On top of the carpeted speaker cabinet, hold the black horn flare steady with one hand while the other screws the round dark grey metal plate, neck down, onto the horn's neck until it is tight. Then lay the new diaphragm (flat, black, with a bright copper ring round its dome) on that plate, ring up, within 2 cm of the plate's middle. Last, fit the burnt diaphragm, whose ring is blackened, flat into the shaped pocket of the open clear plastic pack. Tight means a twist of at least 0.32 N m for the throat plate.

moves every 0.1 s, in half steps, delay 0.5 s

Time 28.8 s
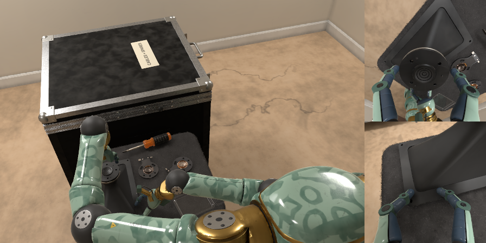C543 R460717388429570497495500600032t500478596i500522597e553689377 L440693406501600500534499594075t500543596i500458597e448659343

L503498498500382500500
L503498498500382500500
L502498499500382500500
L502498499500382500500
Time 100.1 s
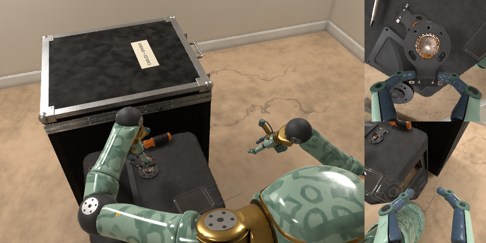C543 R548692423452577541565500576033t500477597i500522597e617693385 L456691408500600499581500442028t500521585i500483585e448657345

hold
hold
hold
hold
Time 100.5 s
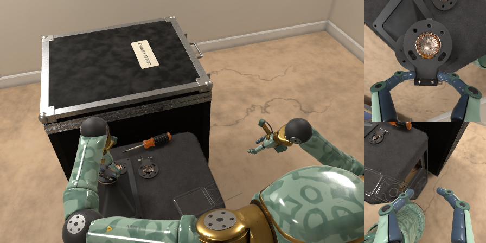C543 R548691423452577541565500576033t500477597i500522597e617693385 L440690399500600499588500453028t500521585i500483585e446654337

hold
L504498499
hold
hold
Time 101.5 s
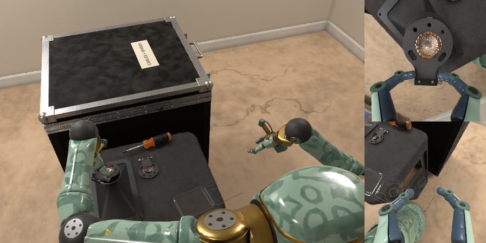C543 R548692423452577541565500576033t500477597i500522597e617693385 L436689397500600499590499456028t500521585i500483585e445653335

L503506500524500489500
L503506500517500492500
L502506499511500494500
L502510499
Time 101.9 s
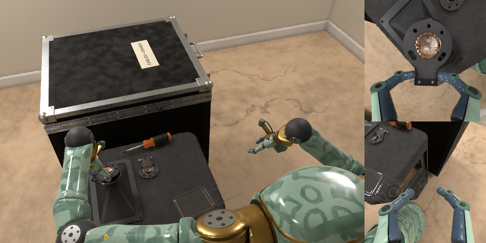C543 R548691423452577541565500576033t500477597i500522597e617693385 L436691398508599515590499456027t500521585i500483585e444653330

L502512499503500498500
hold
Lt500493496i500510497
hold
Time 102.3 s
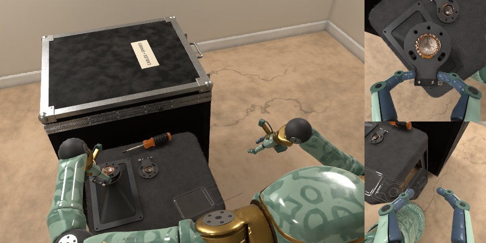C543 R548691423452577541565500576033t500477597i500522597e617693385 L436692399514595526590499456028t500521585i500483585e444652326

hold
Lt500497499i500506498
Lt500501501i500501499
Lt500503501i500498499
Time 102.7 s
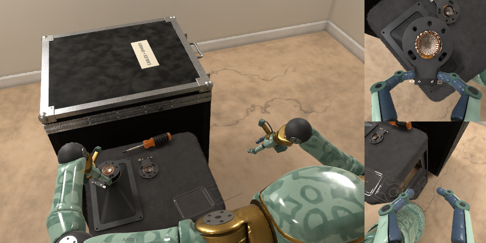C543 R548692423452577541565500576033t500477597i500522597e617693385 L436694399516595528590498456028t500521585i500483585e444652325

Lt500505500i500496499
Lt500508500i500490500
Lt500506499
Lt500503500
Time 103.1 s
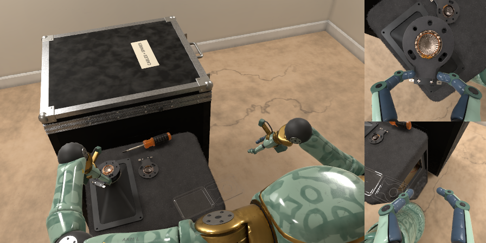C543 R548692423452577541565500576033t500477597i500522597e617693385 L436694399516595528590498456028t500521584i500482586e444652325

hold
hold
hold
L504486499501498502500
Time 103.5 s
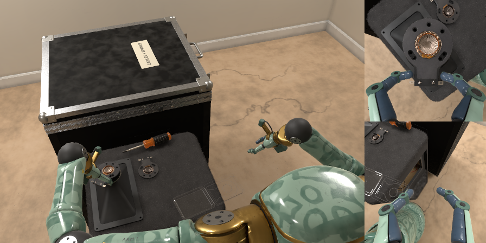C543 R548692423452577541565500576033t500477597i500522597e617693385 L436694399516595528590498456039t500527585i500477585e444652325

L506462501
L519456518501488502500
L543468545500474503500
L562484569500464503500
L571496577500460503500
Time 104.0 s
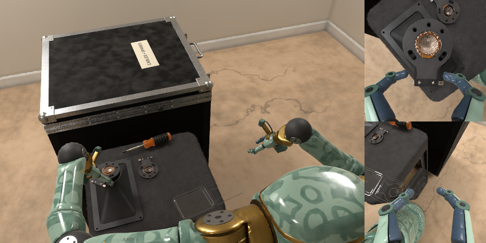C543 R548692423452577541565500576033t500477597i500522597e617693385 L436694399516595528590498456045t500528585i500473585e444652325

L572504578499460506500
L571510577499460506500
L564518569501460504500
L553530555500464503500
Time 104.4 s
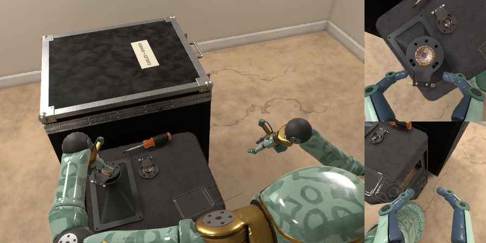C543 R548691423452577541565500576033t500477597i500522597e617693385 L440688403512595530594500465045t500528585i500473585e444652328

L541542542500470503500
L529552531500474503500
L520556520500480503500
L514554512500484503500
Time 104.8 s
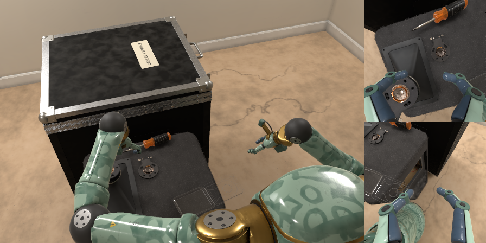C543 R548692423452577541565500576033t500477597i500522597e617693385 L455689420500595531600502493045t500528585i500473585e448658345

L509540505500488500500
L504518502
L502502499
hold
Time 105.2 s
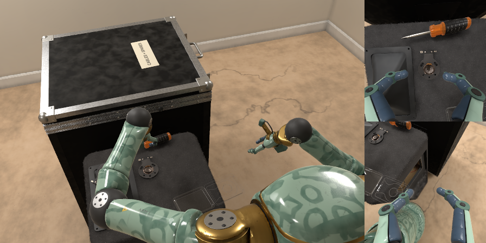C543 R548692423452577541565500576033t500477597i500522597e617693385 L464699431490595529598505518045t500528585i500473585e456665357

L500498497
hold
hold
hold
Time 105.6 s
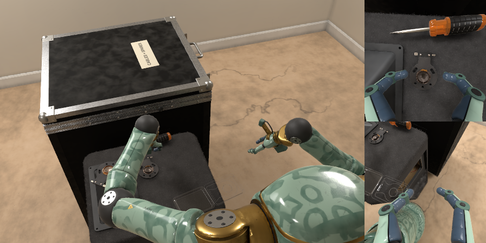C543 R548692423452577541565500576033t500477597i500522597e617693385 L465706433488595528597505525045t500528585i500473585e457667358

hold
L499498498
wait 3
L500506500493500498500
L497516502485500494500
L498526507477500490500
L496530508471498489500
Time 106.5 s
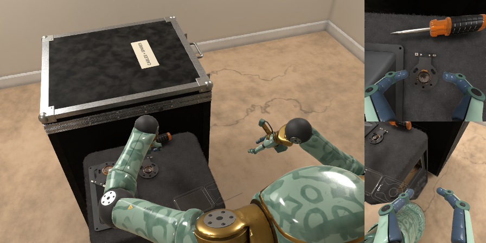C543 R548692423452577541565500576033t500477597i500522597e617693385 L465706433488595528597505525045t500528585i500473585e457667358

L498530507473500488500
L498526504477500490500
L498524501485500494500
L500522500492500496500
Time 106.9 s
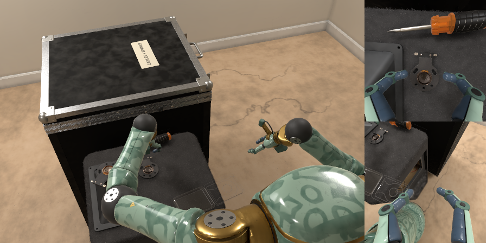C543 R548692423452577541565500576033t500477597i500522597e617693385 L464709433492598519597503525045t500528585i500473585e460667362

L499524498496500498500
L500524497
L502514499
hold
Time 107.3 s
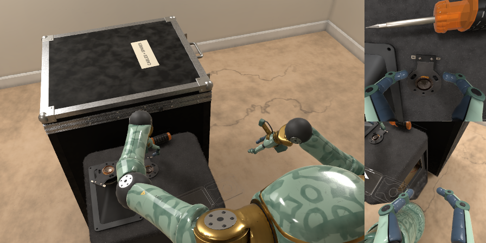C543 R548692423452577541565500576033t500477597i500522597e617693385 L464715435498600502597501525045t500528585i500473585e466667369

hold
Lt500494500i500505500
Lt500493500
hold
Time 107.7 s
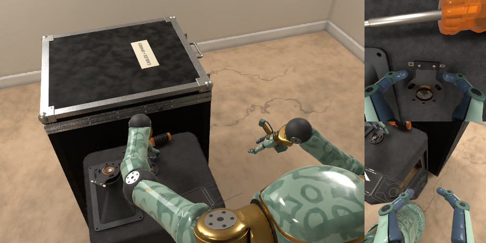C543 R548692423452577541565500576033t500477597i500522597e617693385 L463720435500600500597500525045t500528584i500473585e470668372

L502498496i500505500
Li500505500
Li500505500
Lt500499500i500505500
Li500499500
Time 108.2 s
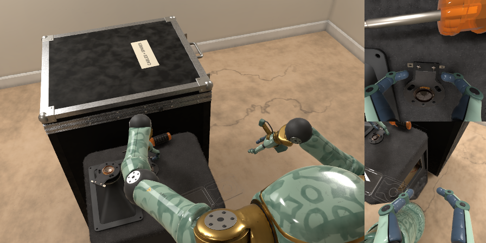C543 R548692423452577541565500576033t500477597i500522597e617693385 L463720435500600500597500524037t500523584i500476584e470668373

Li500503499
L500500497t500497498i500507497
Lt500495498i500511496
hold
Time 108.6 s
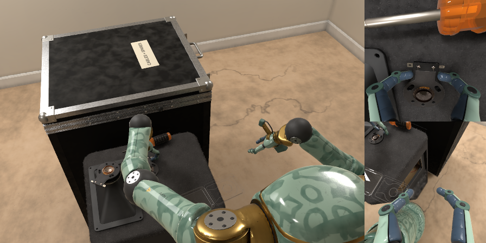C543 R548692423452577541565500576033t500477597i500522597e617693385 L463720435500600500597500525030t500521584i500480585e470668372

Lt500493498i500510497
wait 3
L502492496
L502484496
L500474497
L503466498
L506458495500502500500
L509456493500508500500
L523468484500526500500
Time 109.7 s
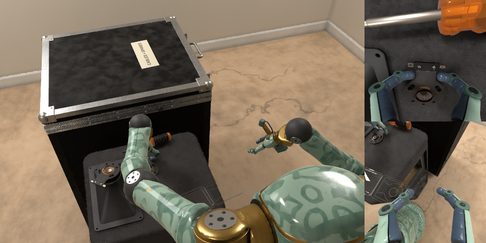C543 R548692423452577541565500576033t500477597i500522597e617693385 L463720435500600500597501525028t500521584i500482585e469668372

L535482477500544500500
L545492473500554500500
L548496470500558500500
L549496469500558500500
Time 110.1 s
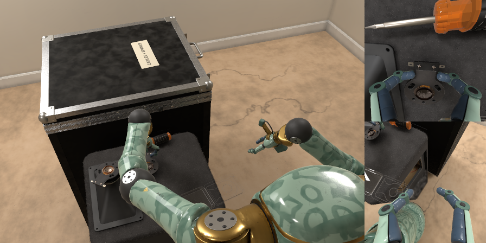C543 R548692423452577541565500576033t500477597i500522597e617693385 L464713434500600500597501523028t500520584i500482585e467665371

L549496469500558500500
L548496470500558500500
L549498472500558500500
L549498472499558498500
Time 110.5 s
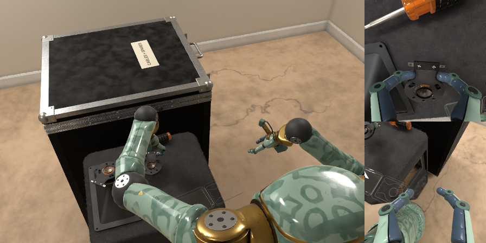C543 R548692423452577541565500576033t500477597i500522597e617693385 L472709430499600500600501491028t500520584i500482585e463666366

L548496470499558498500
L548496470500556500500
L545498473500552500500
L538498477500544500500
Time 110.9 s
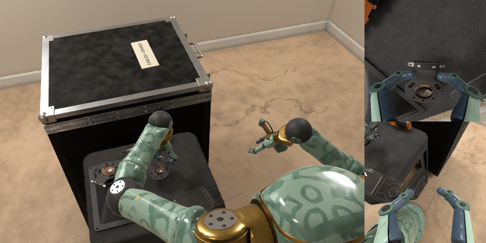C543 R548692423452577541565500576033t500477597i500522597e617693385 L481709425499600501589501454028t500520584i500482585e461666364

L529498482500532500500
L515496490500518500500
hold
L500498497
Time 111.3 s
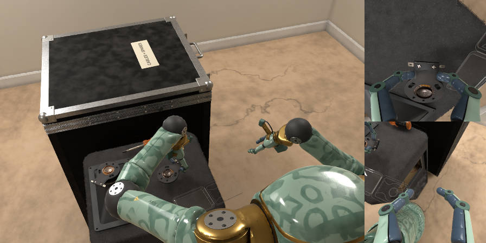C543 R548692423452577541565500576033t500477597i500522597e617693385 L491709419500600500562500422028t500520584i500482585e461667363

hold
hold
hold
L512502480502500499500
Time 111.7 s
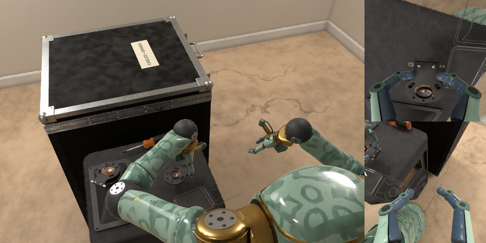C543 R548692423452577541565500576033t500477597i500522597e617693385 L497708415500600500540500409028t500520584i500482585e461667363

L523504459
L533508441503500498500
L538510435503500495500
L537512438
L530512448502500496500
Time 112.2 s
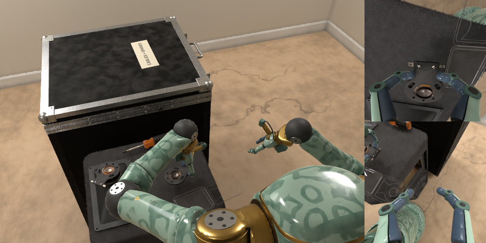C543 R548692423452577541565500576033t500477597i500522597e617693385 L498709414500600501540501409028t500520584i500482585e460667362

L520514467
L511518481
L505522491
L503522495
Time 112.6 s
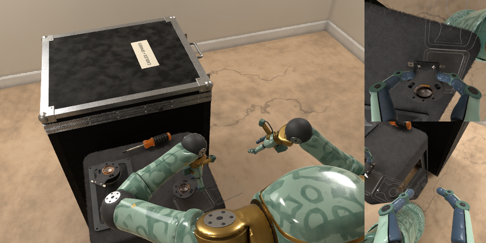C543 R548692423452577541565500576033t500477597i500522597e617693385 L505711401503600503540501409028t500520584i500482585e458670357

L500516497
L499508498
L498502497
L496500495500500503500
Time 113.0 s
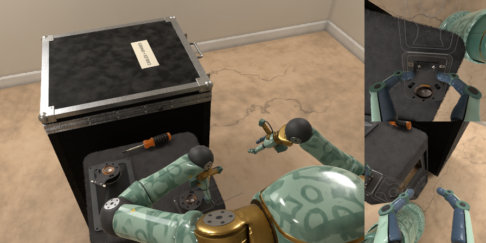C543 R548692423452577541565500576033t500477597i500522597e617693385 L508714397504600503540501409028t500520584i500482585e458671355

L498504497498500507500
L500506500496500511500
L502508499494500515500
L502508499494500515500
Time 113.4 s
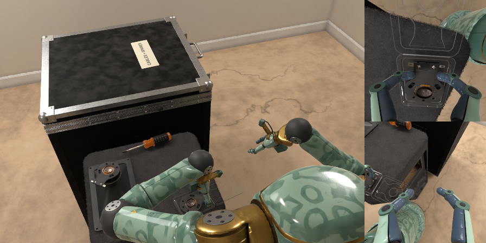C543 R548692423452577541565500576033t500477597i500522597e617693385 L508717396504600503541501409028t500520584i500482585e458673354

L502504499
L502500499500500503500
hold
hold
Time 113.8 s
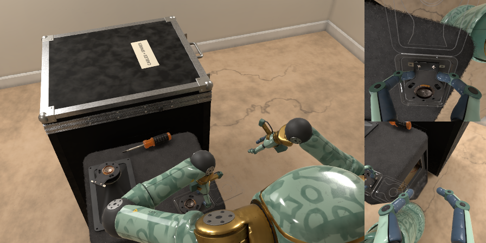C543 R548692423452577541565500576033t500477597i500522597e617693385 L507719396498600501540502409028t500520584i500482585e459673355

hold
hold
L500500500
L500502500
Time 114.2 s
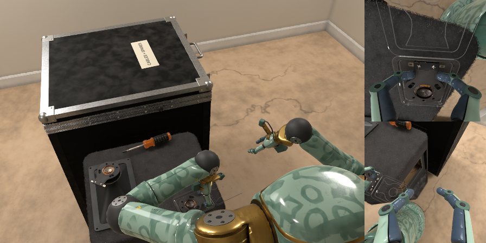C543 R548692423452577541565500576033t500477597i500522597e617693385 L507720396493600499540502408028t500520584i500482585e461674358

hold
hold
L502498499
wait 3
Lt500496499i500507497
Lt500499500i500501500
Lt500502500i500498500
L499500498t500504500i500496500
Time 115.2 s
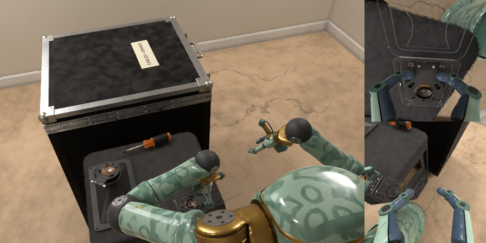C543 R548692423452577541565500576033t500477597i500522597e617693385 L507720396493600499540502408028t500520584i500482585e461674358

Lt500506501i500495500
Lt500504500
Lt500501500i500497500
Li500498500
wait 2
L502494499
L500482497
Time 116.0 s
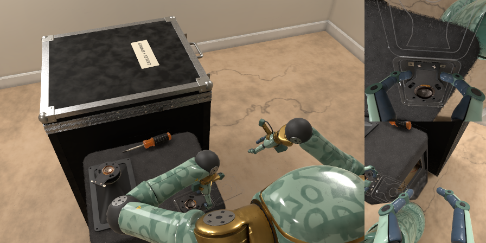C543 R548692423452577541565500576033t500477597i500522597e617693385 L507720396493600499540502409038t500526584i500477585e461674358

L500472497
L501470494503500500500
L502466493507500499500
L501460492515500496500
L500454487522500495500
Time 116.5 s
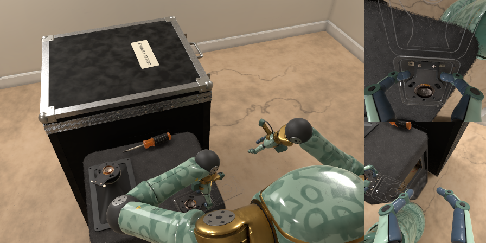C543 R548692423452577541565500576033t500477597i500522597e617693385 L507719396493600499540502408038t500525584i500476585e461674358

L500448484526500495500
L500448484526502495500
L502454486522502495500
L501466489516500498500
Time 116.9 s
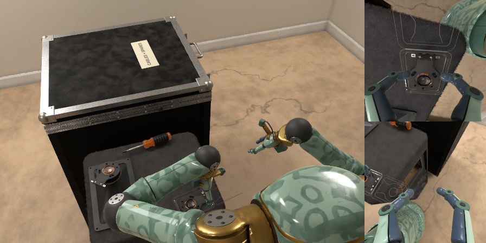C543 R548692423452577541565500576033t500477597i500522597e617693385 L507711396494600504540506409038t500525584i500476585e458671357

hold
hold
hold
L502498499
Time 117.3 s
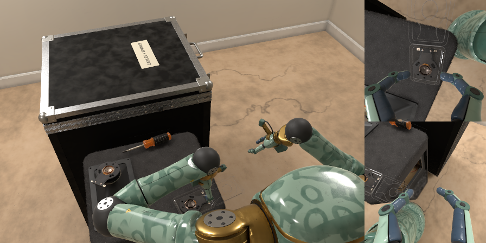C543 R548692423452577541565500576033t500477597i500522597e617693385 L507701393498597522540521411038t500525584i500476585e454667353

hold
hold
hold
hold
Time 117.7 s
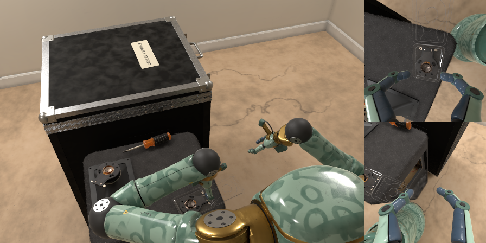C543 R548692423452577541565500576033t500477597i500522597e617693385 L507699392498597526540524412038t500525584i500476585e453666352

hold
hold
hold
hold
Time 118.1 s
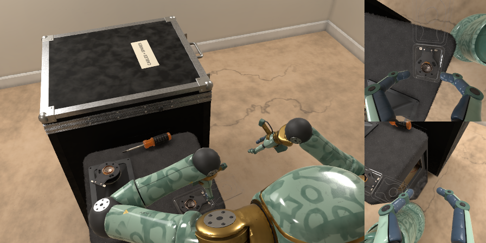C543 R548692423452577541565500576033t500477597i500522597e617693385 L507699393498597526540524412038t500525584i500476585e454666352

hold
hold
hold
hold
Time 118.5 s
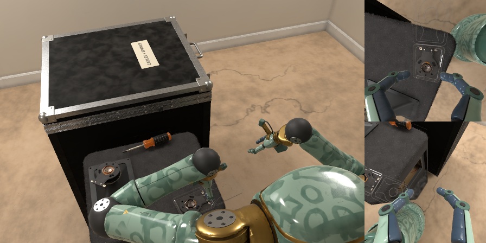C543 R548692423452577541565500576033t500477597i500522597e617693385 L507699393498597526540524412038t500525584i500476585e454666352

done
